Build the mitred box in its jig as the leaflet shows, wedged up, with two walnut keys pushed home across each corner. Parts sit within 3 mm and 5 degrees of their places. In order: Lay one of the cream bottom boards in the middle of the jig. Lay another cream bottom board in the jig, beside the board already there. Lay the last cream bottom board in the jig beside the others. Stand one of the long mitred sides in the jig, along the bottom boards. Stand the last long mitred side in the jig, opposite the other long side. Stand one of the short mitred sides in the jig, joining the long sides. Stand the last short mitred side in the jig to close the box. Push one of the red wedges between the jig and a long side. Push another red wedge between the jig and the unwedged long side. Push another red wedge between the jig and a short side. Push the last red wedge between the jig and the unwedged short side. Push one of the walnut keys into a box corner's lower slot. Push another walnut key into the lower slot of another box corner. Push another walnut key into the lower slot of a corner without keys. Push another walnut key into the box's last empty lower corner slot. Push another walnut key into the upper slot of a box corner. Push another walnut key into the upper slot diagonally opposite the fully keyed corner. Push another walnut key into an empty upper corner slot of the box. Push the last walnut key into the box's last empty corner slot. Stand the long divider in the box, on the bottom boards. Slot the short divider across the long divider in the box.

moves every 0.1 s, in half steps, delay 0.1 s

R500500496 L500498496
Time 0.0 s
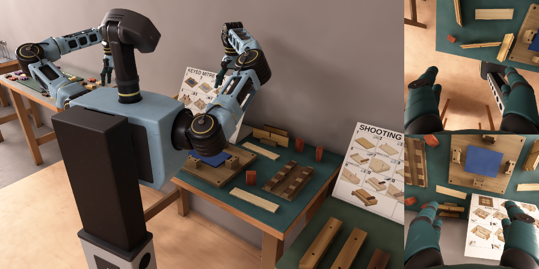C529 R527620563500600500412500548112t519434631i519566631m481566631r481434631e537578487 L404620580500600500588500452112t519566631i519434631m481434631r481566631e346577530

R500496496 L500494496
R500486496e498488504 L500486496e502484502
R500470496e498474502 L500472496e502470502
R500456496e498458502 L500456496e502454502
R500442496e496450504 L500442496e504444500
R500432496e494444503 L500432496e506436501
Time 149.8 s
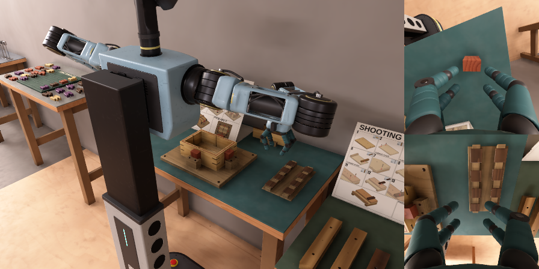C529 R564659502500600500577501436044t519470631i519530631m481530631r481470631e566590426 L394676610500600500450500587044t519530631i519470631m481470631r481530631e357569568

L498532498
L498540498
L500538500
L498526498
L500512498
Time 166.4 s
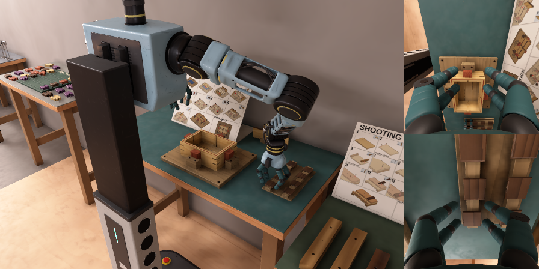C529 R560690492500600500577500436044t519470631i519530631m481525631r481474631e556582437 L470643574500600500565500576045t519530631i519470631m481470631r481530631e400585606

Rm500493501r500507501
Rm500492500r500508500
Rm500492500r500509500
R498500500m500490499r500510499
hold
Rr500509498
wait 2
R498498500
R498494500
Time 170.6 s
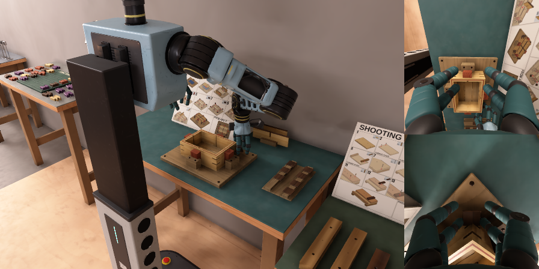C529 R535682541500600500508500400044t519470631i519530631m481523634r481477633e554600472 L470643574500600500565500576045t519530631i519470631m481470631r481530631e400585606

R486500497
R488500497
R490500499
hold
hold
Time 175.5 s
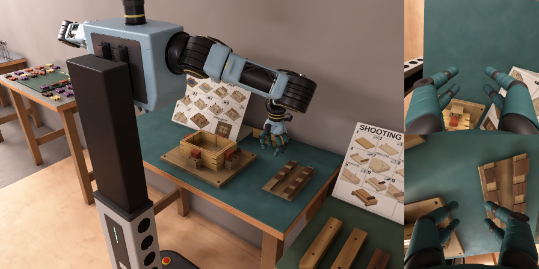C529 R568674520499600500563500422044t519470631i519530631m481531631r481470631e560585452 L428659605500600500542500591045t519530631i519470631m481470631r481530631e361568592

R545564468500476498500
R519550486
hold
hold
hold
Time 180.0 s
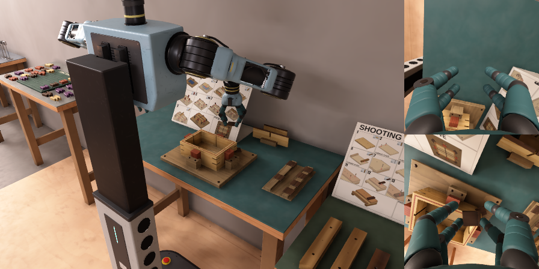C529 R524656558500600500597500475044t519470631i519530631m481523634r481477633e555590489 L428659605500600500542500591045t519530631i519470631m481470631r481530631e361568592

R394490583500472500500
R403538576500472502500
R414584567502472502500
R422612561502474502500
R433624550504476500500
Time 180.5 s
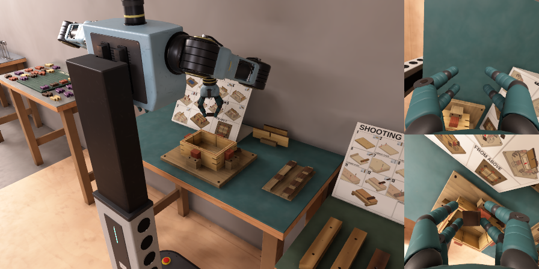C529 R500659577500600499600500496044t519470631i519530631m481523634r481477633e535593513 L427659605500600500542500591045t519530631i519470631m481470631r481530631e361568592

R445622535504480500500
R465604509504486498500
R485582487
R498550478504496500500
R502526482
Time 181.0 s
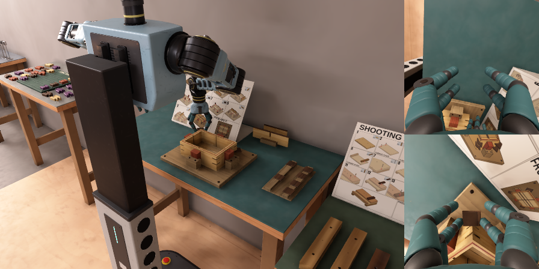C529 R491679583500600499600500507044t519470631i519530631m481523634r481477633e521599517 L427659605500600500542500591045t519530631i519470631m481470631r481530631e361568592

hold
hold
hold
hold
hold
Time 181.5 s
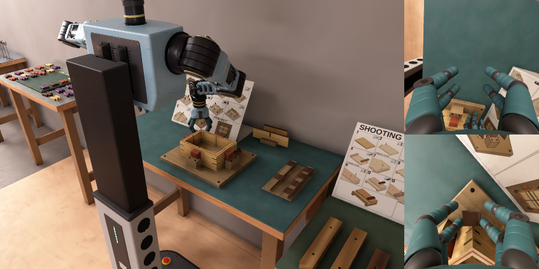C529 R492683581500600500600500508044t519470631i519530631m481523634r481477633e522600516 L428659605500600500542500591045t519530631i519470631m481470631r481530631e361568592

hold
R505498494
hold
hold
hold
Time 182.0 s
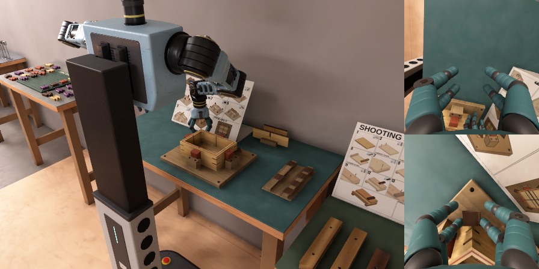C529 R492683581500600500600500508044t519470631i519530631m481523634r481477633e522600515 L428659605500600500542500591045t519530631i519470631m481470631r481530631e361568592

hold
R500500496
R501498492
R501498490
R501498490
R501498490
R501498490
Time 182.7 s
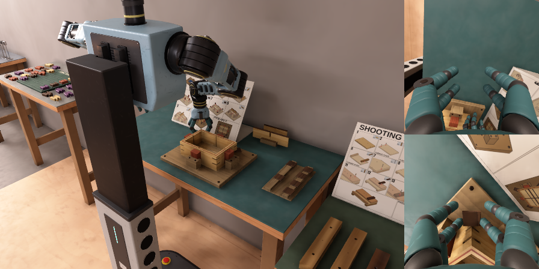C529 R492683580500600500600500508044t519470631i519530631m481523634r481477633e523600515 L428659605500600500542500591045t519530631i519470631m481470631r481530631e361568592

R501498490
hold
R501500492
R501500490
R501500488
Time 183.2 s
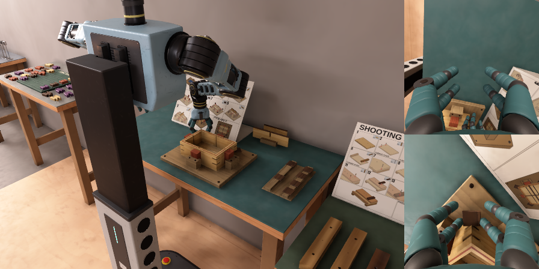C529 R492683578500600500600500508044t519470631i519530631m481523634r481477633e525600514 L428659605500600500542500591045t519530631i519470631m481470631r481530631e361568592

R501498486
R501498484
R501500484
R501500484
R501500486
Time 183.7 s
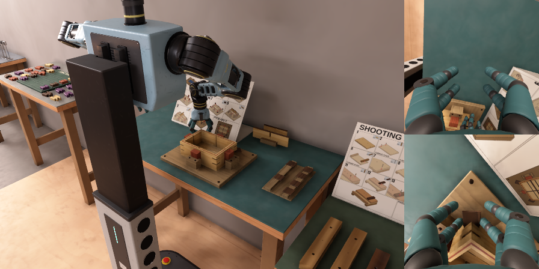C529 R492683576500600500600500508044t519470631i519530631m481523634r481477633e527601513 L428659605500600500542500591045t519530631i519470631m481470631r481530631e361568592

R501500488
hold
R500498496
hold
hold
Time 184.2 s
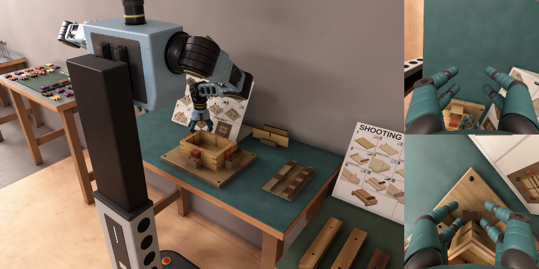C529 R492683575500600500600500508044t519470631i519530631m481523634r481477633e528601512 L428659605500600500542500591045t519530631i519470631m481470631r481530631e361568592

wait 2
R500500496
Rm500492498r500508498
Rm500497499r500503499
Rt500499500i500501500m500501500r500499500
R500498498t500497500i500503500m500503500r500497500
R500496500m500504500r500496500
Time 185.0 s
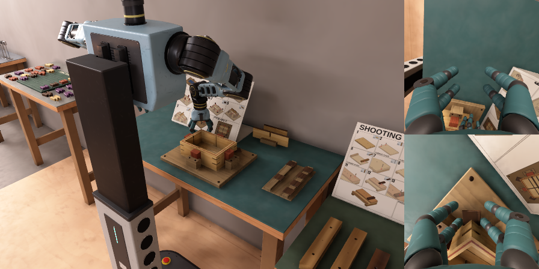C529 R493683575500600500600500508045t519469631i519530631m481524634r481476633e528601512 L428659605500600500542500591045t519530631i519470631m481470631r481530631e361568592

R500486504t500501500i500499500
R500472504m500508498r500492498
R499434508500502500500m500506498r500495498
R499392510500506500500m500504498r500497498
R506370503500514500500m500500499r500500499
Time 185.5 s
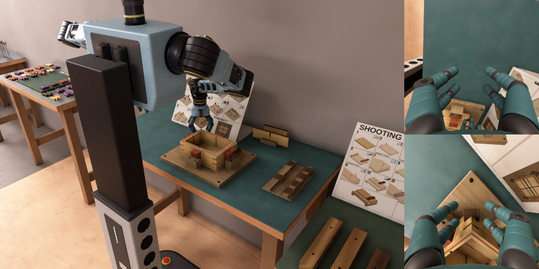C529 R492676577500600500600500507045t519469631i519530631m481531632r481468632e529599513 L428659605500600500542500591045t519530631i519470631m481470631r481530631e361568592

R517370487500520500500r500501499
R544410458498526500500r500501500
R573456428498528500500r500501500
R595498404498530500500
R608520391498530500500m500499500
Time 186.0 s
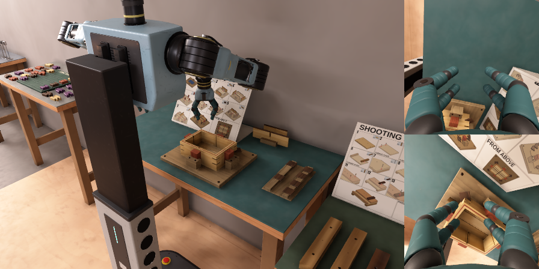C529 R500657571500600501600500492044t519470631i519530631m481531631r481469631e540591509 L427659605500600500542500591045t519530631i519470631m481470631r481530631e361568592

R613530383498530500500
R615534384498528500500
R615534382498528500500
R615534382498530500500
R615534384498530500500
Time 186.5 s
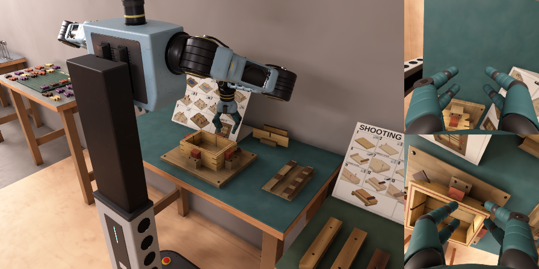C529 R523663548500600501596500472044t519470631i519530631m481530632r481470631e556591484 L428659605500600500542500591045t519530631i519470631m481470631r481530631e361568592

R615534384498530500500
R615534384498528500500
R615534384498528500500
R614534386498528498500
R614534386498530498500
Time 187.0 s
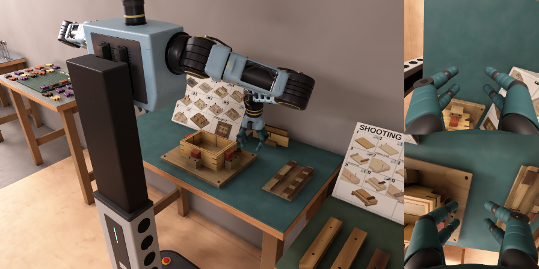C529 R547671524499600500588501452044t519470631i519530631m481530632r481470631e561586457 L428659605500600500542500591045t519530631i519470631m481470631r481530631e361568592

R610534389500528498500
R604538395500526500500
R579550419500520500500
R551562446
R524552474500506498500
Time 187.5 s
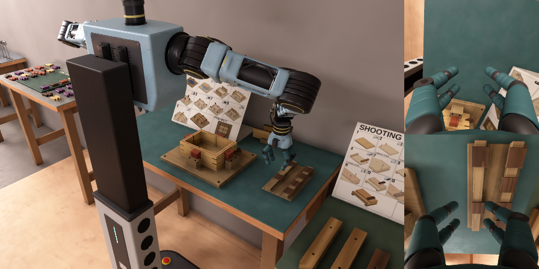C529 R568679504499600500578501437044t519470631i519530631m481530632r481470631e559580442 L428659605500600500542500591045t519530631i519470631m481470631r481530631e361568592

R509532491
hold
R498502498
hold
hold
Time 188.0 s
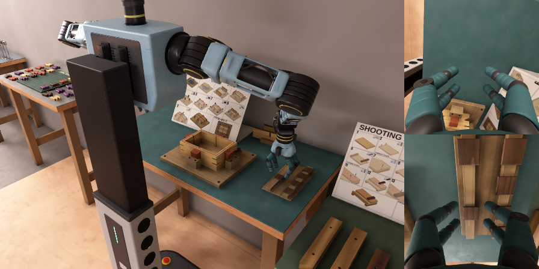C529 R570685502500600500577500436044t519470631i519530631m481530632r481470631e559583443 L428659605500600500542500591045t519530631i519470631m481470631r481530631e361568592

hold
hold
R498498502
hold
hold
R498500500
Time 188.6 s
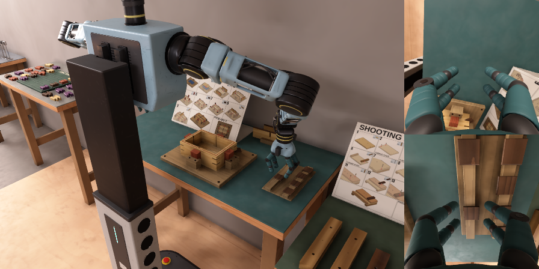C529 R570685502500600500577500436044t519470631i519530631m481530632r481470631e559583443 L428659605500600500542500591045t519530631i519470631m481470631r481530631e361568592

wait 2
R498512498
R498524498
R498530498
R498528498500502500500
R498518500
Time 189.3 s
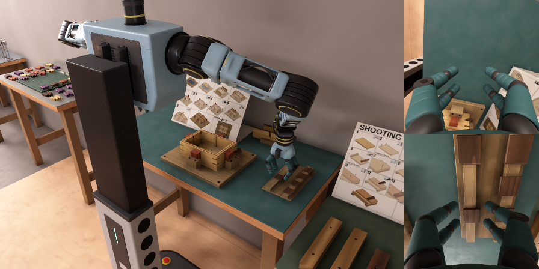C529 R570688502500600500577500436044t519470631i519530631m481530632r481470631e558584444 L428659605500600500542500591045t519530631i519470631m481470631r481530631e361568592

hold
R500502498
hold
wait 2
Rm500491500r500508501
hold
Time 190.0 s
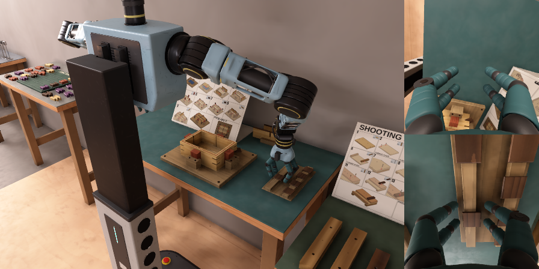C529 R570690502500600500576500436044t519470631i519530631m481530632r481470631e558586445 L428659605500600500542500591045t519530631i519470631m481470631r481530631e361568592

Rm500491500r500508500
Rm500491500r500509500
Rm500492500r500510499
Rm500491499
Rm500490499
Rm500490498
hold
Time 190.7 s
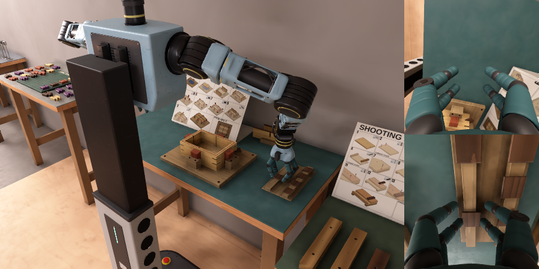C529 R570690502500600500576500436044t519470631i519530631m481522633r481477633e558586445 L428659605500600500542500591045t519530631i519470631m481470631r481530631e361568592

hold
R498498500
R498492500
R498484498
R498468498500496500500
R496428500500474500500
R490392503500452500500
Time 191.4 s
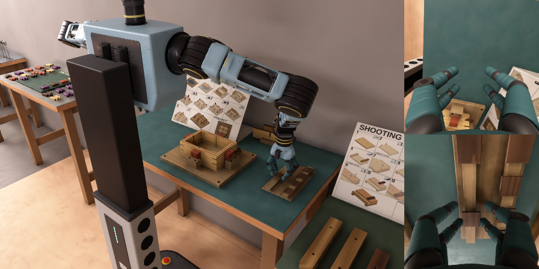C529 R570687502500600500577500437044t519470631i519530631m481522633r481477633e558584444 L428659605500600500542500591045t519530631i519470631m481470631r481530631e361568592

R461390513500434500500
R425412526500426500500
R388444542498424502500
R363470552498422502500
R346484559498422502500e513532561
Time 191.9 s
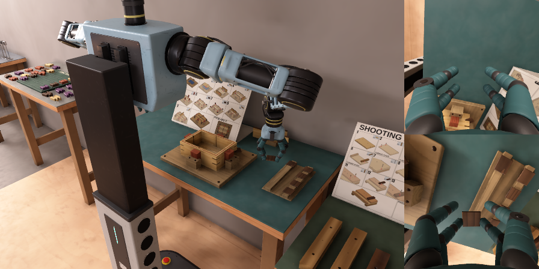C529 R557669507501600500598499478044t519470631i519530631m481522633r481477633e559578439 L428659605500600500542500591045t519530631i519470631m481470631r481530631e361568592

R342490558500422502500
R340492558500424500500
R340492556502424500500
R340492556502424502500
R340490558500424502500
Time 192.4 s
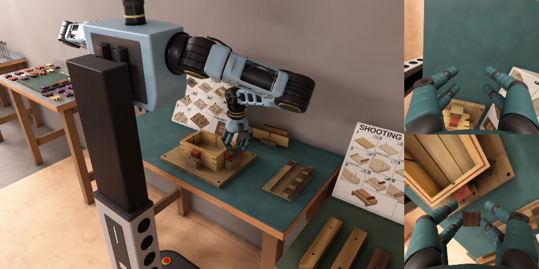C529 R525667520501600500594499533044t519470631i519530631m481522633r481477633e560586455 L428659605500600500542500591045t519530631i519470631m481470631r481530631e361568592

R342490558500424502500
R342492558500424500500
R342492556500424502500
R340492556500424502500
R340490556502424502500
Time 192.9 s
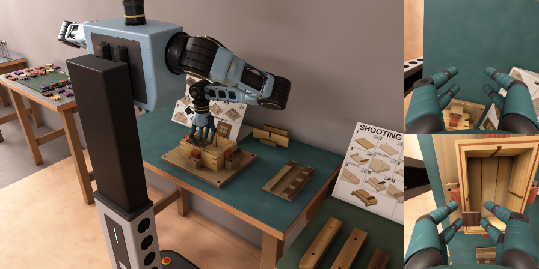C529 R492666532501600499563500577044t519470631i519530631m481522633r481477633e553597483 L428659605500600500542500591045t519530631i519470631m481470631r481530631e361568592

R342492556502424502500
R353500553502424502500
R367516547502424502500
R409552532502432502500
R454586516502442502500
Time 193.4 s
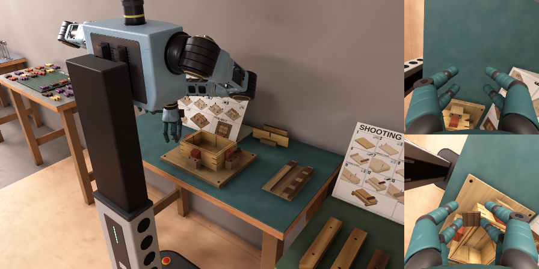C529 R460668544501600499509501600044t519470631i519530631m481522633r481477633e528601512 L427659605500600500542500591045t519530631i519470631m481470631r481530631e361568592

R497594506502462502500
R522580500
R524550498
hold
R506508499
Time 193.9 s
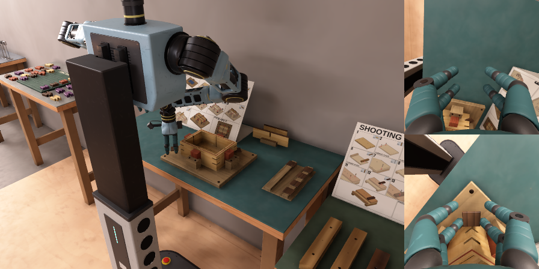C529 R461682545500600500492500600044t519470631i519530631m481522633r481477633e525603512 L428659605500600500542500591045t519530631i519470631m481470631r481530631e361568592

hold
hold
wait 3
R502500496
hold
hold
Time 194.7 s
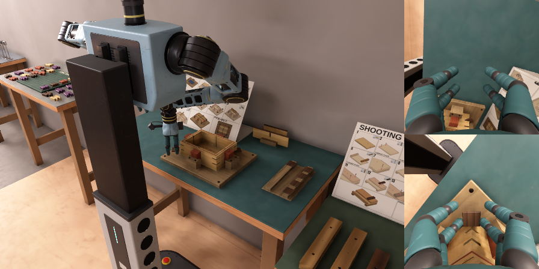C529 R462683546500600500492500600044t519470631i519530631m481522633r481477633e525603511 L428659605500600500542500591045t519530631i519470631m481470631r481530631e361568592

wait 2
R502498498
R506498499
R508498499
R508500499
R506500499
R506500497
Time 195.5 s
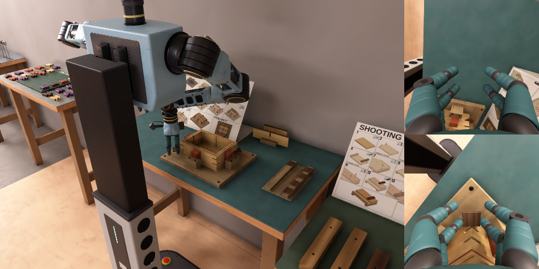C529 R463683546500600500492500600044t519470631i519530631m481522633r481477633e526603511 L428659605500600500542500591045t519530631i519470631m481470631r481530631e361568592

hold
R506498497
R506498499
R508498499
R510500499
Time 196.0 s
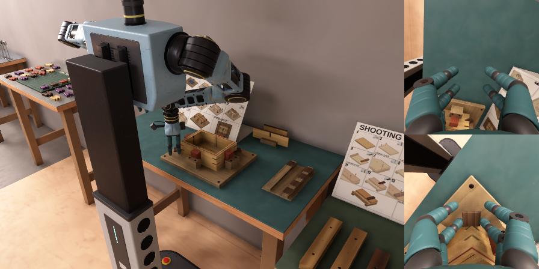C529 R464683546500600500493500600044t519470631i519530631m481522633r481477633e527603511 L428659605500600500542500591045t519530631i519470631m481470631r481530631e361568592

R512500497
R512500497
R512500497
R512500499
R510500499
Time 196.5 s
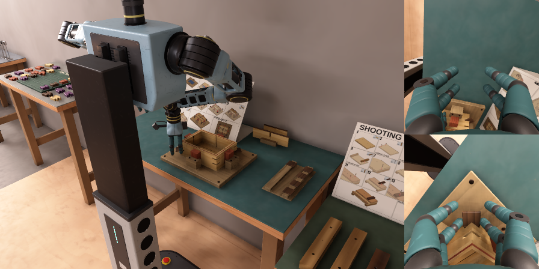C529 R466683546500600500492500600044t519470631i519530631m481522633r481477633e529602510 L428659605500600500542500591045t519530631i519470631m481470631r481530631e361568592

R508500499
hold
hold
R500500498
hold
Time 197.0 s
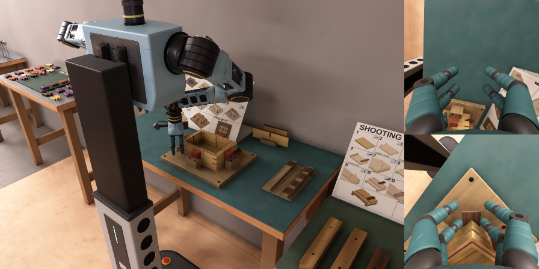C529 R467683546500600500492500600044t519470631i519530631m481522633r481477633e530602510 L427659605500600500542500591045t519530631i519470631m481470631r481530631e361568592

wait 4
Rm500495499r500505499
Rm500499500r500501500
R500496498t500498500i500502500m500502500r500498500
R498494498t500496500i500504500m500504500r500496500
R494484495t500499500i500501500
R492468495t500502500i500498500m500504499r500496499
R488426495i500498500m500508498r500494498
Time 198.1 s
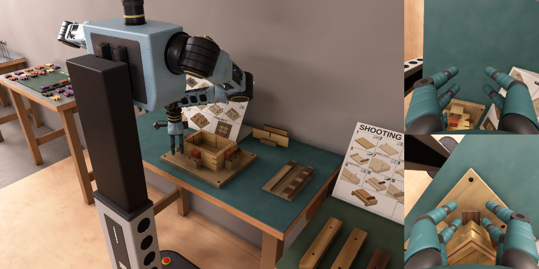C529 R467682546500600500493500600049t519467631i519532631m481526633r481473633e529602510 L428659605500600500542500591045t519530631i519470631m481470631r481530631e361568592

R490388495500502500500m500505498r500496498
R513382485500514500500r500499499
R547404472500530500500m500500499
R590450454500550500500e582482435
R622486440498568500500m500499500e595494400
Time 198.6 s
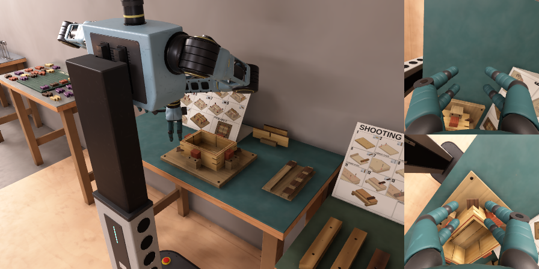C529 R469662544500600501502499600044t519470631i519530631m481531631r481469632e539594508 L427659605500600500542500591045t519530631i519470631m481470631r481530631e361568592

R642510432498580500500
R649520429498586500500
R651522427498586500500
R649524427498586498500
R649522427498586498500
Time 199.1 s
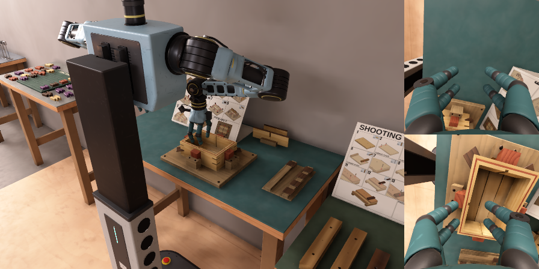C529 R495664532499600501550500586044t519470631i519530631m481530631r481469632e555592486 L428659605500600500542500591045t519530631i519470631m481470631r481530631e361568592

R649522427500586498500
R651522427500586498500
R651522427500586498500
R651522429500586498500
R649524429500584500500
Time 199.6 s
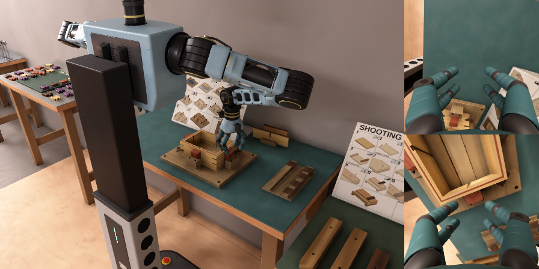C529 R526668518500600501591500541044t519470631i519530631m481530631r481469632e561585456 L428659605500600500542500591045t519530631i519470631m481470631r481530631e361568592

R649522429500584498500
R649522427498584498500
R651522429498586498500
R651522429500586498500
R644524432500582498500
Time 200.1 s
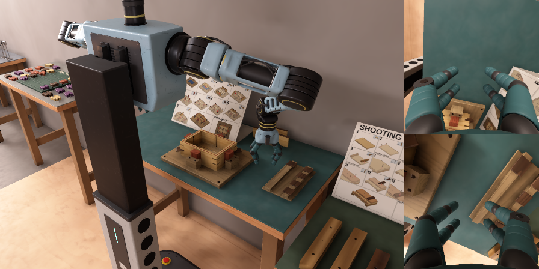C529 R561674502500600500597500475044t519470631i519530631m481530631r481469632e558576438 L428659605500600500542500591045t519530631i519470631m481470631r481530631e361568592

R632528437500576498500
R596544454500556498500
R559556469500534498500
R525548486
hold
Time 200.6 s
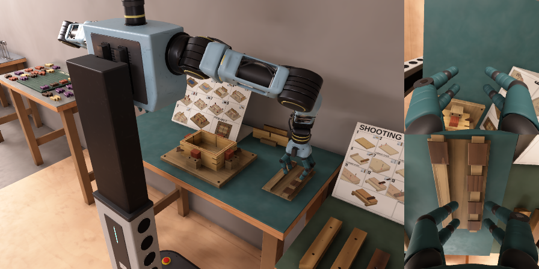C529 R582681492499600500578500437044t519470631i519530631m481530631r481469632e558578438 L428659605500600500542500591045t519530631i519470631m481470631r481530631e361568592

hold
R498502500500500498500
hold
hold
R498512500
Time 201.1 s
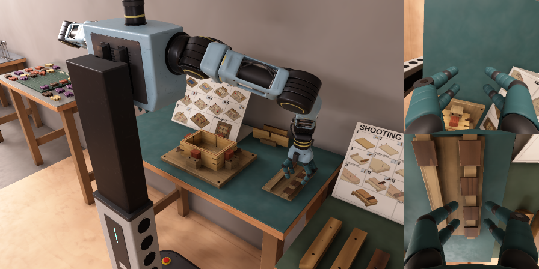C529 R583685492500600500577500436044t519470631i519530631m481530631r481469632e558579439 L428659605500600500542500591045t519530631i519470631m481470631r481530631e361568592

R498524500e504510518
R498530498
R498528500
R498518498
hold
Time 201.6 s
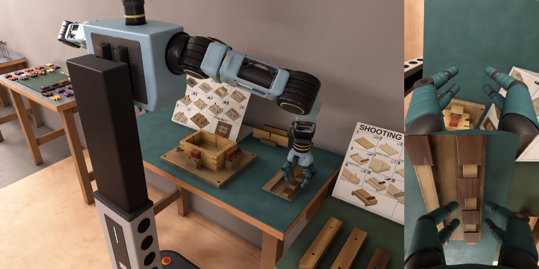C529 R583689492500600500577500436044t519470631i519530631m481530631r481469632e559582442 L428659605500600500542500591045t519530631i519470631m481470631r481530631e361568592

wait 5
R498498500
hold
hold
hold
Rm500492501r500509501
hold
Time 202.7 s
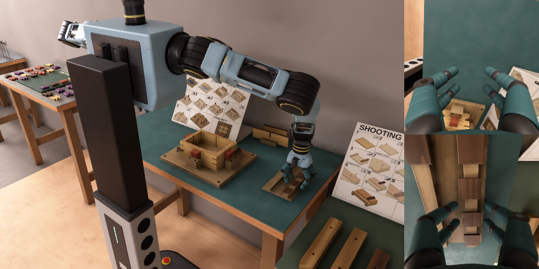C529 R583690492500600500577500436044t519470631i519530631m481530631r481469632e559582442 L428659605500600500542500591045t519530631i519470631m481470631r481530631e361568592

Rm500491500r500509500
Rm500490499r500510499
Rm500490499r500511498
hold
hold
Rm500490498
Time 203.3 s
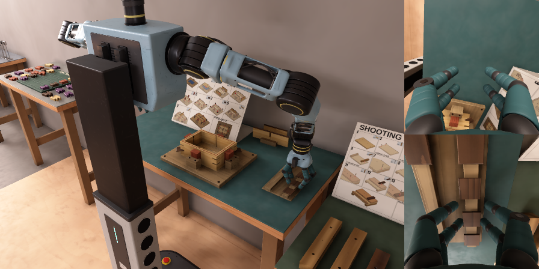C529 R583690492500600500577500436044t519470631i519530631m481523633r481477633e559582442 L428659605500600500542500591045t519530631i519470631m481470631r481530631e361568592

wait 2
R498498498
R498494498
R498484500
R494474499500506500500
R468462503500530500500
